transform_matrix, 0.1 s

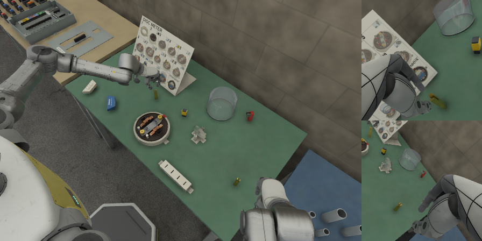R 526 -436 313, 0 0 -100, 87 50 0, 9, tips 16 32 134, 17 69 136, 7 46 80, -11 44 71. L 730 294 108, 0 0 -100, -95 32 0, 11, tips 15 -31 135, 16 -70 135, 7 -47 80, -11 -44 71. Base. Camera 229 -372 1044, 39 36 -84, 68 -73 1
right matrix: -0.500 0.866 -0.001 0.526 0.866 0.500 -0.003 -0.436 -0.002 -0.002 -1.000 0.313; gripper: 0.009; thumb: 0.016 0.032 0.134; index: 0.017 0.069 0.136; middle: 0.007 0.046 0.080; ring: -0.011 0.044 0.071
left matrix: -0.316 -0.949 -0.002 0.730 -0.949 0.316 0.000 0.294 0.001 0.002 -1.000 0.108; gripper: 0.011; thumb: 0.015 -0.031 0.135; index: 0.016 -0.070 0.135; middle: 0.007 -0.047 0.080; ring: -0.011 -0.044 0.071
base: 0.000 0.000 0.000

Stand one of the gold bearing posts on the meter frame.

right matrix: -0.500 0.866 0.000 0.525 0.866 0.500 -0.002 -0.436 -0.002 -0.001 -1.000 0.313; thumb: 0.015 0.032 0.134; index: 0.017 0.069 0.135
left matrix: -0.317 -0.948 0.002 0.730 -0.948 0.317 0.003 0.294 -0.003 -0.001 -1.000 0.108; thumb: 0.015 -0.032 0.135; ring: -0.011 -0.043 0.071
base: 0.000 0.000 -0.001
